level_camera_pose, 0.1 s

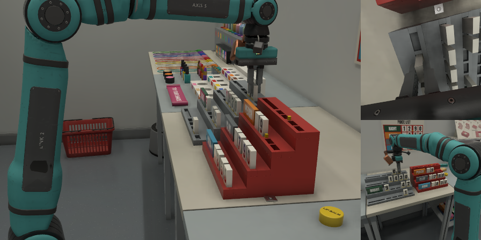R 214 288 1164, 0 100 0, -99 0 -11, 11. Camera 432, 0 31 95, 100 1 0
R554572541500600500401500489011

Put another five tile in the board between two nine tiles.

R554571541500600500401500489000
